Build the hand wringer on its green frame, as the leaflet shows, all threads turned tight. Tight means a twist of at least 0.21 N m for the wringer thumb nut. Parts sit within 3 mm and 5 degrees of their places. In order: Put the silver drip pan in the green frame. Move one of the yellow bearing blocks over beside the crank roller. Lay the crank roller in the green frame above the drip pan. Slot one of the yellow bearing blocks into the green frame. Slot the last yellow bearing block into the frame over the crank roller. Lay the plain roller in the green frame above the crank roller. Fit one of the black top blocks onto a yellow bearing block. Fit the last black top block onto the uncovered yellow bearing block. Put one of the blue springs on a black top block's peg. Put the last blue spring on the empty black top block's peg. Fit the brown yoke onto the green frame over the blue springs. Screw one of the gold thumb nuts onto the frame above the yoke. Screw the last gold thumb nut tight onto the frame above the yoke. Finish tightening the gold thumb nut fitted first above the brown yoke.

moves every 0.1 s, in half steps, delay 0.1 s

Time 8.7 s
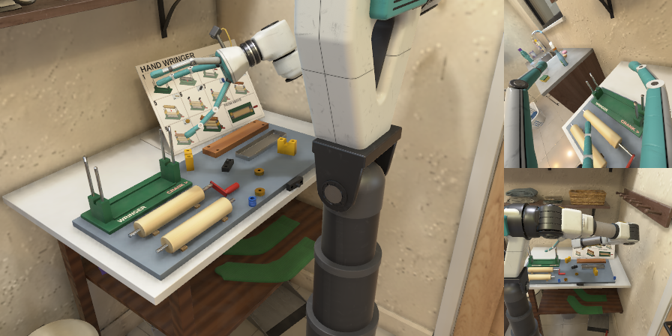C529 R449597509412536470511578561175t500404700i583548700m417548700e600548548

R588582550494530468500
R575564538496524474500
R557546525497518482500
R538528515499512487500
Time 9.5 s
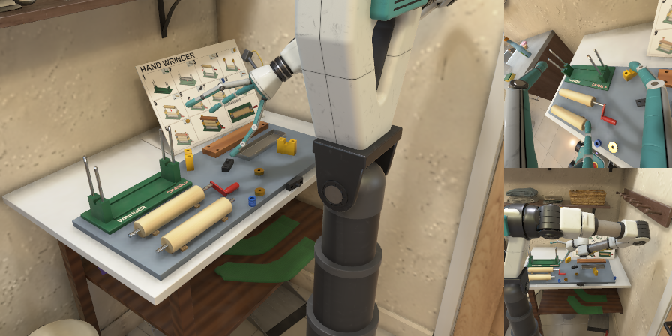C529 R472621525419559491547573549175t500404700i583548700m417548700e611542544

hold
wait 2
R498496494
R498494494
R498494494
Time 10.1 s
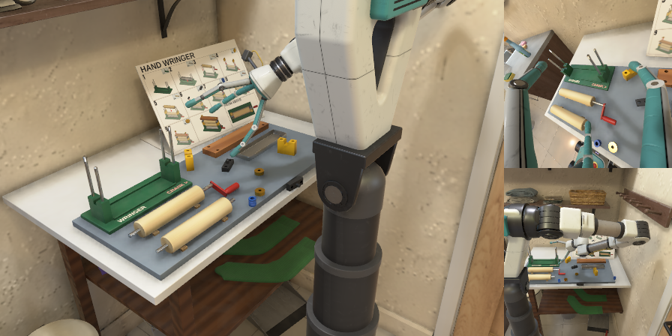C529 R472621525420559491548573549175t500404700i583548700m417548700e611542544

hold
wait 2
R497498508502504499500
R493502533501510497500
R491510570502522493500e500506500
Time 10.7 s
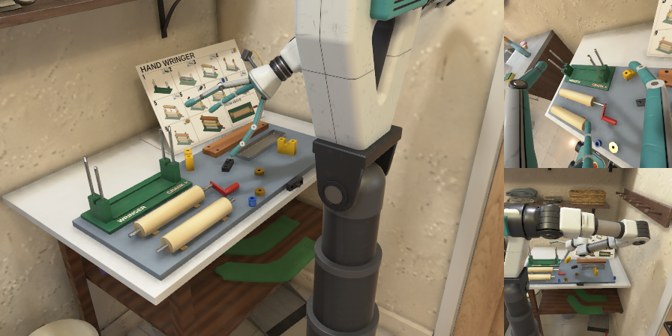C529 R471620525420559491548573549175t500404700i583548700m417548700e611542544

R490516613502536489500
R495522650502550482500
R506526682500562477500e479510508
R522530697496570472500e474512510
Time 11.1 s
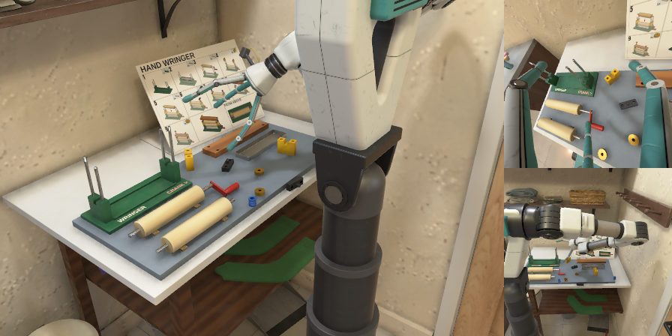C529 R470624542423563505560569540175t500404700i583548700m417548700e609544545

R546534697492576467500e469516510
R567534686486578463500e468514510
R584534658478578459500e466514511
R596532622468576456500e461518511
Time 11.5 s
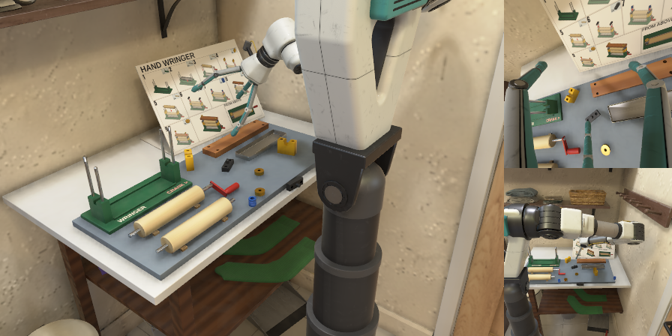C529 R477630577443576530581558508175t500404700i583548700m417548700e604546547

R597528579462568457500e459516511
R592520538456560459500e459514511
R581512503453550462500e461510511
R567502480453540467500e465508509
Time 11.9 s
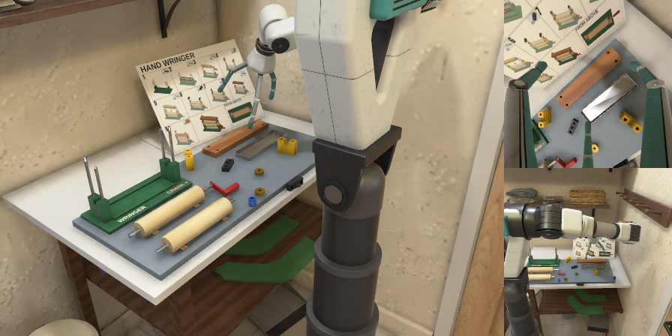C529 R495637595476593529587534463175t500404700i583548700m417548700e598548548

R551494465458530473500e469508508
R537490462464520479500e476508505
R524488467473512485500e480508503
R515490477481508490500
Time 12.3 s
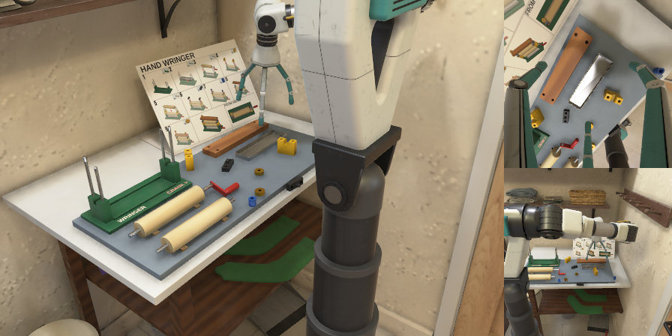C529 R506638590495600508580508441175t500404700i583548700m417548700e593549550

hold
hold
hold
hold
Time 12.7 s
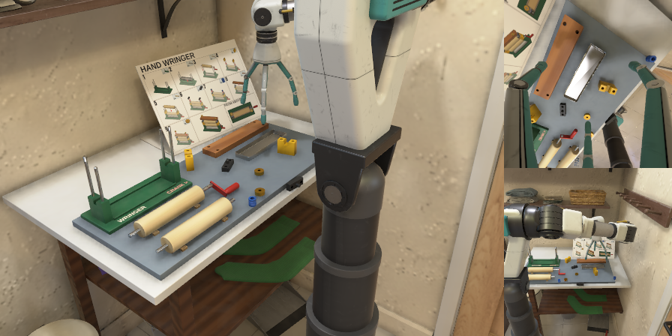C529 R508637586500600499579500438175t500404700i583548700m417548700e592550550

R499516496t500504500i497498500m503498500
R498538494t500509500i492495500m508495500
R497568493t500512500i490494500m510494500
R497586493t500511500i490495500m510495500
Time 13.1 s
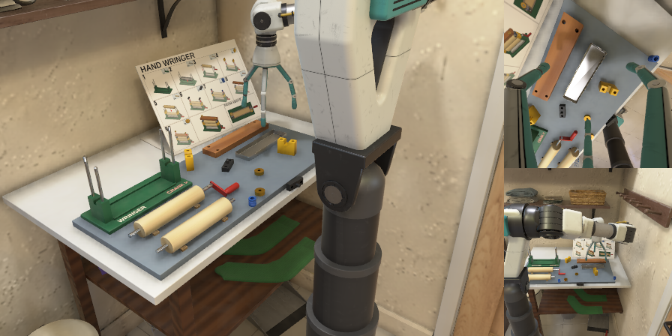C529 R508641586500600499579500438164t500411700i577544700m423544700e591551550

R495582493t500511500i490495500m510495500
R497566493503498501500t500511500i490495500m510495500
R499538496t500511500i491494500m509494500
R500518496t500511500i491494500m509494500
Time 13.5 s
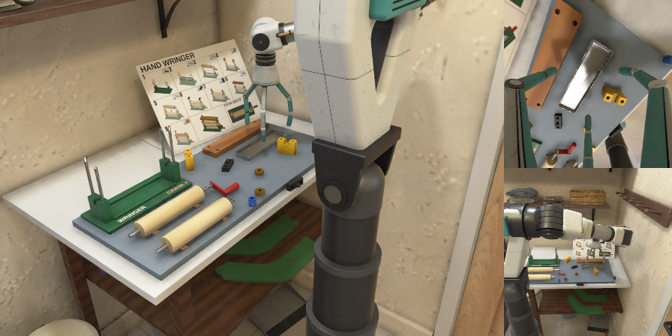C529 R507654586500600500579500439134t500427700i564537700m436537700e588556549

Rt500511500i491494500m509494500
Rt500511500i490495500m510495500
Rt500511500i490495500m510495500
Rt500506500i493496500m507496500
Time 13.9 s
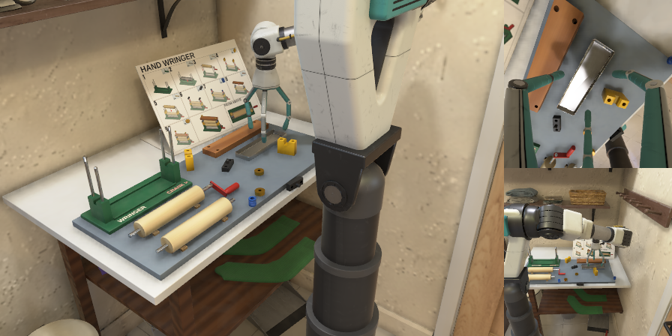C529 R507656586500600500579500439109t500440700i553531700m447531700e588557548

Rt500521498i474485497m526485497
Rt500501500i499499500m501499500
hold
hold
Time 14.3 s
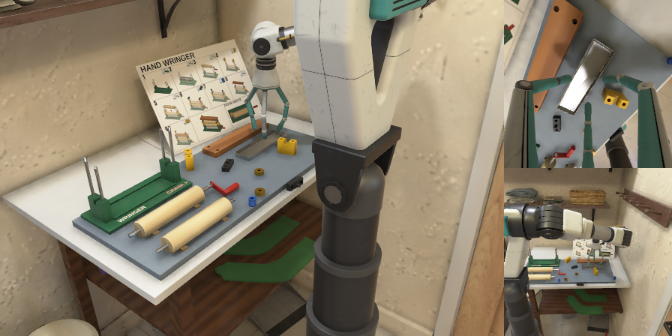C529 R507656586500600500579500439079t500452699i539522699m461522699e588557548

hold
hold
R497510493
R495524487499500498500
R494536483
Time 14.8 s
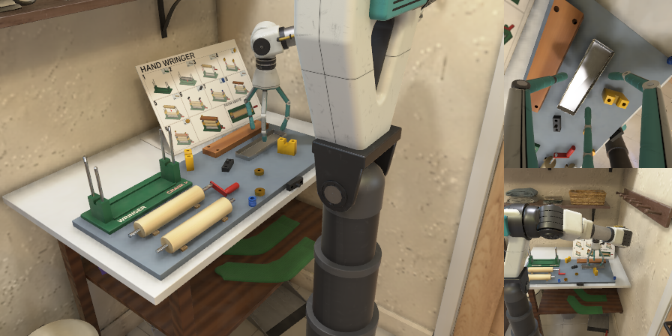C529 R507656586499600500579501439094t500447700i546527700m454527700e588558548

R492538486
R495536487
R499532492
R500520496
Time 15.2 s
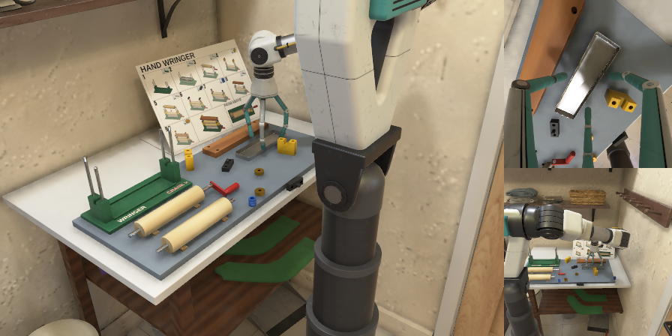C529 R506662584500600500579499439094t500447700i546527700m454527700e586561548

hold
hold
hold
Rt500505500i495497500m505497500
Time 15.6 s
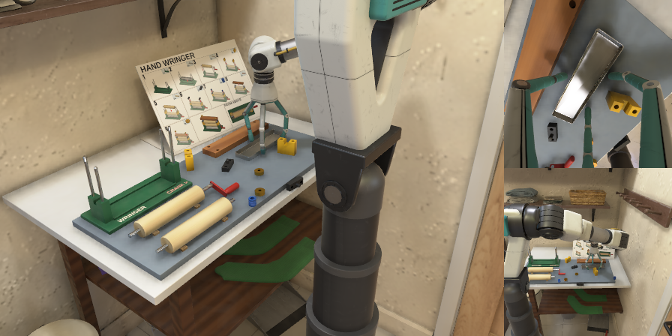C529 R506665583500600500579499439094t500447700i546527700m454527700e585562547

Rt500511500i490495500m510495500
Rt500512500i490494500m510494500
Rt500511500i490494500m510494500
Rt500502499i497498499m503498499
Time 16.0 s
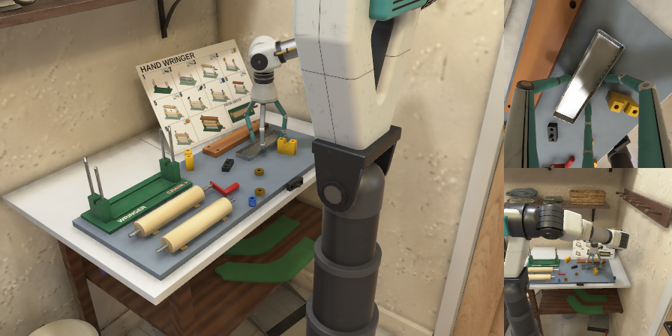C529 R506665583500600500579500439075t500455700i538522700m462522700e585562547

Rt500508498i491493498m509493498
Rt500515497i484488496m516488496
Rt500517497
Rt500523496i486486496m514486496
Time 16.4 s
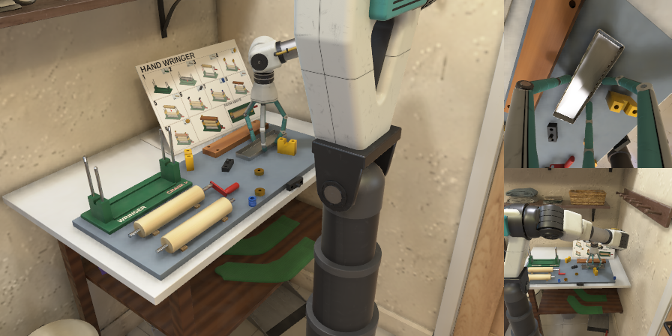C529 R506665583500600500579499439065t500456699i530521699m470521699e585562547

Ri491486497m509486497
Rt500521496i492484497m508484497
Ri493483497m507483497
hold
Rt500522497i494484498m506483498
R500492496i495484498m505484498
R498480494
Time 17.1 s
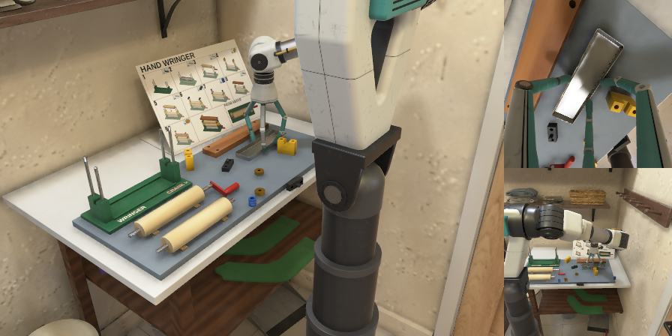C529 R506665583500600500579499439060t500456699i527519698m473519698e585562547

R495464491i496484497m504484497
R483446483i497484497m503484497
R469432469
R450420453
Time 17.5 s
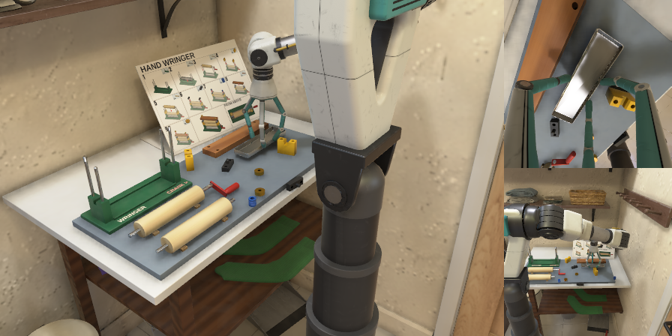C529 R505661582500600500579500439061t500455699i527518698m473518699e586561548

R435412437
R423406429
R419404424
R419404422
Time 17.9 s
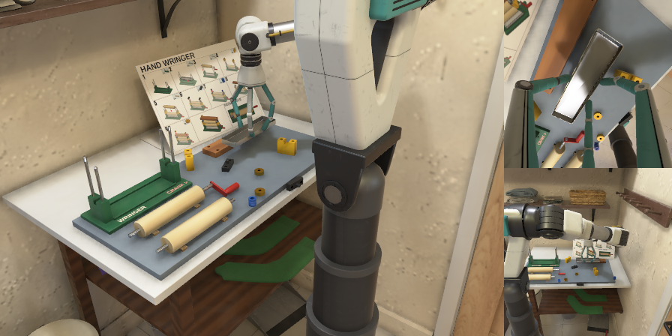C529 R495648574500600500579500439061t500455699i527518698m473518698e582559549

R419404422e442488510
R418404420500502500500e435484510
R417404423e427488506
R419410422e424490503
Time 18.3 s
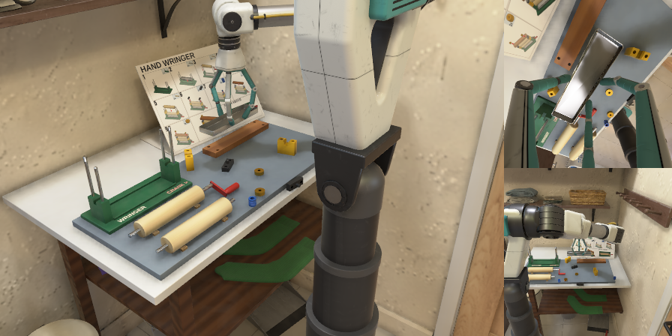C529 R483634563500600500579500439061t500455699i527518698m473518698e572557551

R419418422
R415438417
R409458413
R402478407
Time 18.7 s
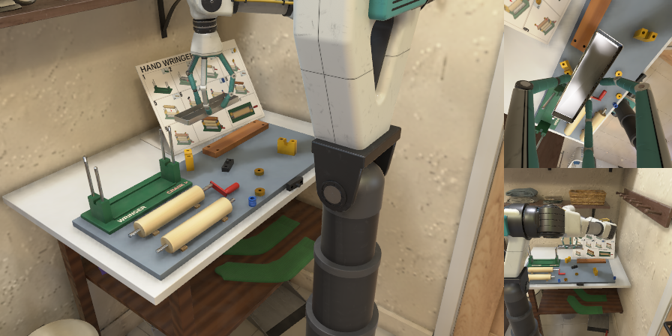C529 R469620550500600500579500438061t500455699i527518698m473518698e558556551

R397488405
R395494401
R395496399
R395496399501500502500
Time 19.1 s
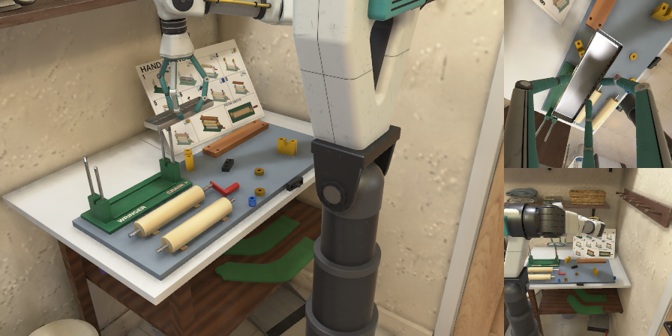C529 R450616533501600500579499438061t500455699i527518698m473518698e539558546

R395498401
R405496410
R418500420
R438512440
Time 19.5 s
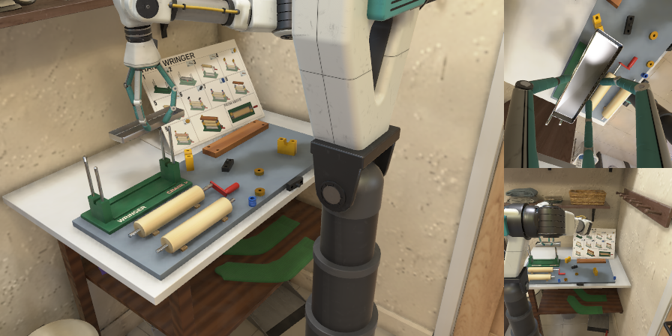C529 R434616519501600500578500438061t500455699i527518698m473518698e520559537

R458526458
R477552474
R491578487
R498602494t500524496i498484498m502484498
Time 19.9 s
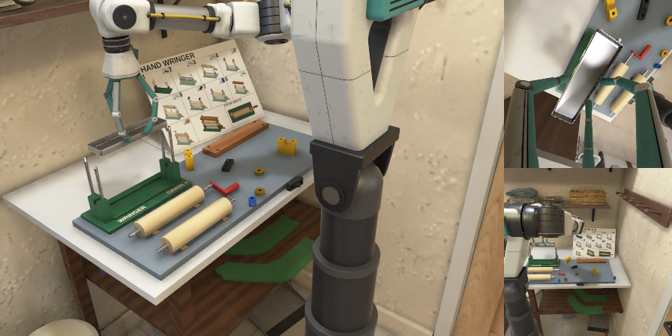C529 R424621509500600500579500438061t500455699i527518698m473518698e512560531

R499610496
R500596496
R500570496
R501540497
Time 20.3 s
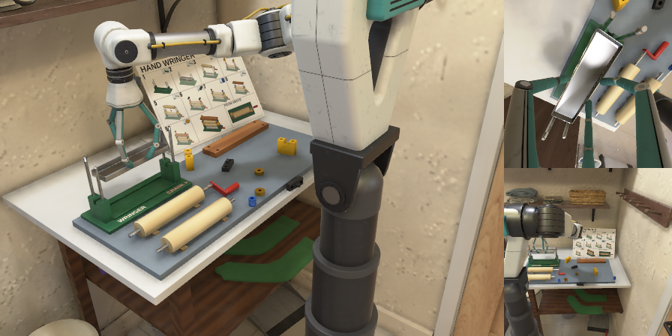C529 R423636509500600500579500438061t500455699i527518698m473518699e513567528

R501518497
hold
R501500497
hold
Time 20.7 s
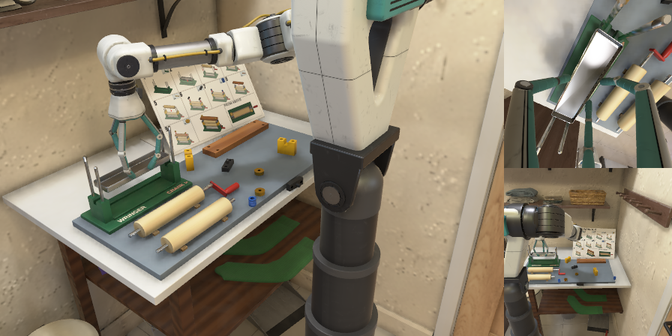C529 R423644509500600500579500438061t500455699i527518698m473518699e514570526

hold
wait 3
R500504496499502498500
R500512496498502494500
R500528496
